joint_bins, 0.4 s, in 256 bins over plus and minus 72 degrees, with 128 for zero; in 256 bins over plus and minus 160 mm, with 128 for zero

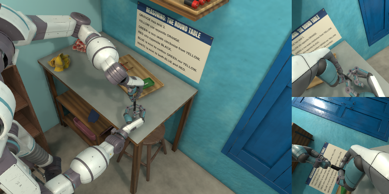R joints 16 10 -42 84 1 20 109, 570 192 105, 13 96 25, 99 -14 2, 0, tips 24 43 134, 27 69 136, 8 56 79. L joints 66 50 -79 125 28 -100 104, 566 190 174, 0 0 -100, -83 -56 0, 1, tips 22 -41 153, 25 -70 155, 9 -54 92. Torso joints 558. Base. Camera 368 -681 1110, 20 67 -72, 98 -20 8

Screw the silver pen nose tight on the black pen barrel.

128 128 128 128 128 128 128 0 128 128 128 128 128 128 128 128 128 137 147 119 129 139 192 59 0 129 123 126 129 132 127 128 129 124 127 128 128 128
